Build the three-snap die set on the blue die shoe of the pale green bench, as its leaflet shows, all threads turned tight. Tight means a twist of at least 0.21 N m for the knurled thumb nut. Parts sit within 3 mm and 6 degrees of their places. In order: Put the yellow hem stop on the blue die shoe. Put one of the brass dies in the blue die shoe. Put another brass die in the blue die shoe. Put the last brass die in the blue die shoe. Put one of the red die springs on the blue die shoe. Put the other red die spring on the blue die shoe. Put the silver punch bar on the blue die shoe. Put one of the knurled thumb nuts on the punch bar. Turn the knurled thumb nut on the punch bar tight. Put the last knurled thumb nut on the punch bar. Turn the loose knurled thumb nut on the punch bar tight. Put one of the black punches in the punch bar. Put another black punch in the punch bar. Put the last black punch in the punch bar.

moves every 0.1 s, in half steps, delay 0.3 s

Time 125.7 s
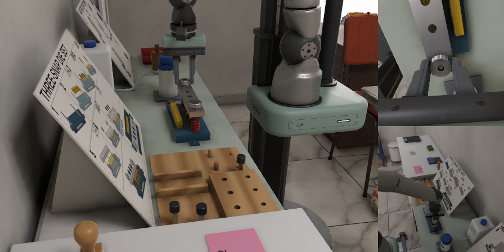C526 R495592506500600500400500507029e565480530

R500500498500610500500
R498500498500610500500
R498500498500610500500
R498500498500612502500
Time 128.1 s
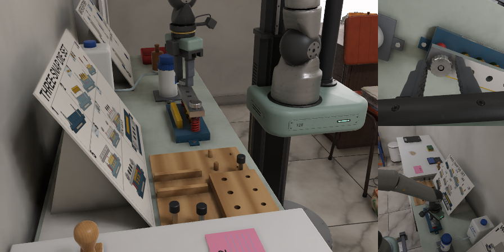C526 R495592506501600500559500419037e565480528

R500500500500444500500
R500500500500406500500
R500500500500392500500
R500500500500390500500
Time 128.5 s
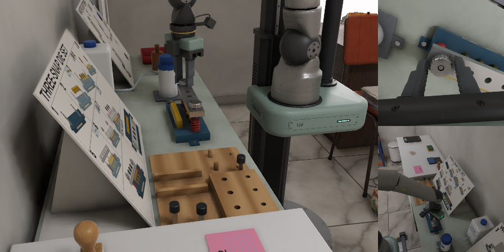C526 R495592506501600500567500426037e565480528

R500500500500390500500
R500500500500390500500
R500500500500390500500
R500500500500390500500
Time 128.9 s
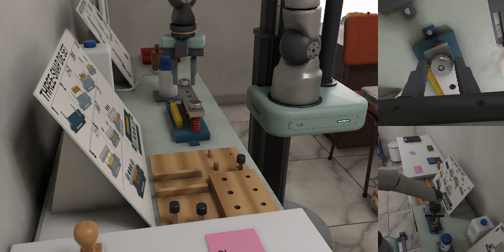C526 R495592506500600500600500508037e565480528

R500500500500390500500
R500500500500392498500
R500500500500392498500
R500500500500390500500
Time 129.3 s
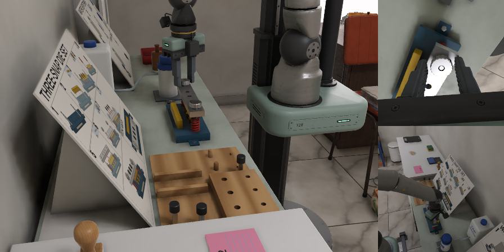C526 R495592506500600500569500573037e565480528

R500500500500390500500
R500500500500390500500
R500500500500390500500
R500500500500390500500
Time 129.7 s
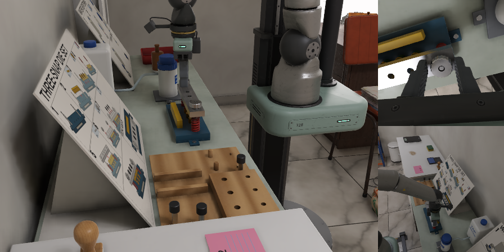C526 R495592506500600500493500600037e565480528

R500500500500390500500
R500500500500390500500
R500500500500390500500
R500500500500390500500
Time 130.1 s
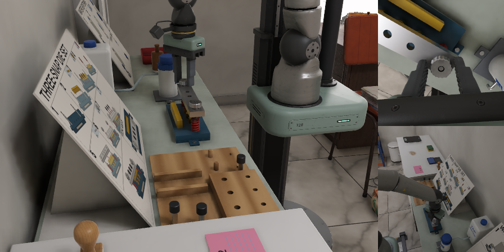C526 R495592506500600500421500561037e565480528

R500500500500390500500
R500500500500390500500
R500500500500390500500
R500500500500390500500
